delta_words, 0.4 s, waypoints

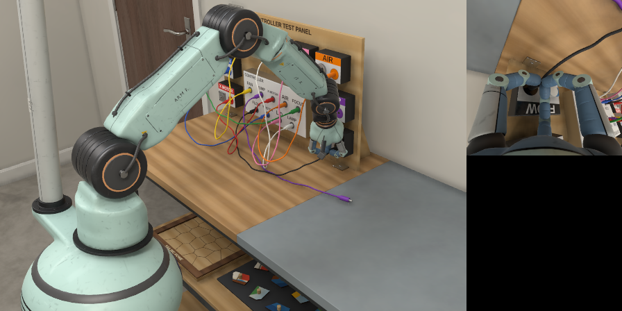R 226 752 1465, 12 86 49, -70 -27 66, 2, tips 0 -15 135, 6 1 133, -4 4 132. Base. Camera 828, -3 45 89, 100 7 0

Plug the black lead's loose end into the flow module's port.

R up 4 ccw 1 tipright 1 open 23t500495498i513511499m488506500 B500500500
